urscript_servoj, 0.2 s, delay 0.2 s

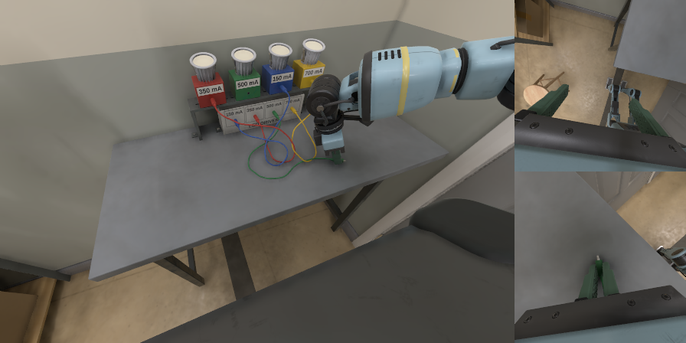R joints 142 49 -128 103 -86 92 -12, 467 -381 866, -21 -39 -90, -87 50 -1, 11. L joints 19 120 43 119 -49 99 -134, 350 328 1135, 0 0 -100, 0 -100 0, 110. Torso joints 367. Base. Head -20 51. Camera 199 -26 1263, 59 -22 -78, -35 -94 0
servoj([2.4725, 0.8596, -2.2312, 1.7984, -1.5062, 1.6121, -0.2077]) # right
rq_move(230) # right
servoj([0.3388, 2.0950, 0.7506, 2.0725, -0.8569, 1.7269, -2.3312]) # left
rq_move(0) # left
set_torso([0.367])
set_base([0.000, 0.000, 0.0000])
set_head([-0.3529, 0.8907])

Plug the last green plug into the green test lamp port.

servoj([2.5829, 0.8582, -2.1768, 1.8197, -1.4542, 1.7220, -0.2966]) # right
rq_move(255) # right
servoj([0.3377, 2.0942, 0.7496, 2.0730, -0.8582, 1.7261, -2.3316]) # left
